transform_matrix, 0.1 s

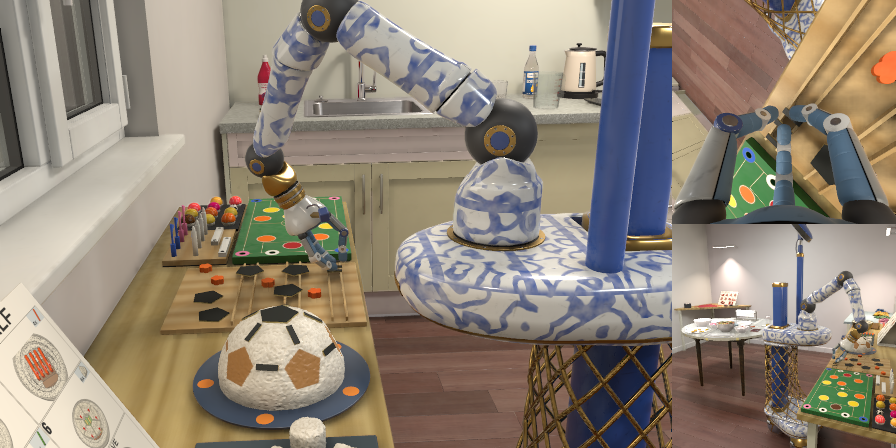R 325 -225 45, -52 -2 -86, 86 3 -52, 16, tips 0 -16 147, 14 8 147, -14 8 147. Base. Camera 352 1041 536, -2 -95 -31, -100 3 -2
matrix: -0.032 0.855 -0.517 0.325 0.999 0.026 -0.018 -0.225 -0.002 -0.518 -0.856 0.045; gripper: 0.016; thumb: 0.000 -0.016 0.147; index: 0.014 0.008 0.147; middle: -0.014 0.008 0.147
base: 0.000 0.000 0.000

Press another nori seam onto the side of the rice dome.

matrix: -0.032 0.855 -0.517 0.325 0.999 0.026 -0.018 -0.224 -0.002 -0.518 -0.856 0.045
